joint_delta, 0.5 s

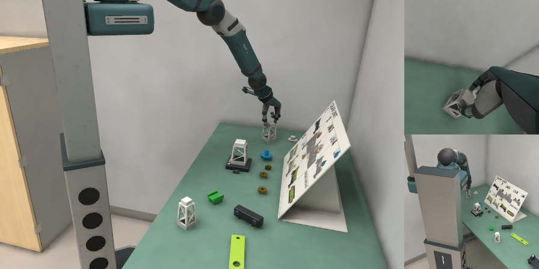R joints -7 105 39 -2 1, 721 98 849, 0 1 -100, 99 11 0, 26, tips 15 18 124, 16 76 125, 6 43 74. Torso joints 966. Base. Camera -127 -1017 1355, 38 84 -39, 91 -41 2

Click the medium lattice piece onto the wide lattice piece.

R500500500499500487t500510499i500491499m500500499 B500500500
